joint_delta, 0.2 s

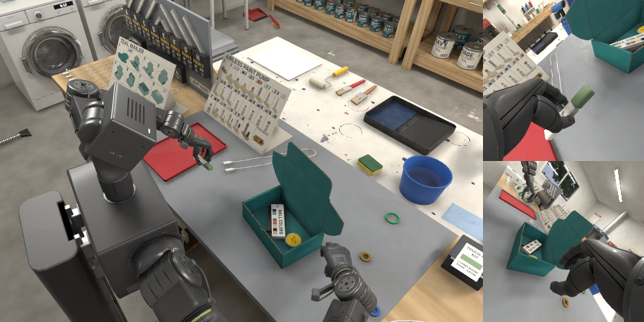R joints 30 75 -37 110 120 -44 -54, 470 -248 199, 17 33 -93, 43 82 37, 34, tips 13 16 104, 17 62 105, 4 62 105, -10 63 102, -23 64 91. L joints 53 96 -76 131 58 -41 50, 388 333 136, -9 -15 -99, -100 3 8, 15, tips 13 -24 104, 18 -51 105, 3 -51 104, -11 -50 102, -23 -48 92. Torso joints 789. Base. Camera 9 -597 1089, 36 62 -69, 86 -51 0

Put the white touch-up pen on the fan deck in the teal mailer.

R499500500500501500499499t499500500m500500500r500499499l499500501 L516368530488485415477485t500487496i499511496m501503499r501503499l500500500 B500500500
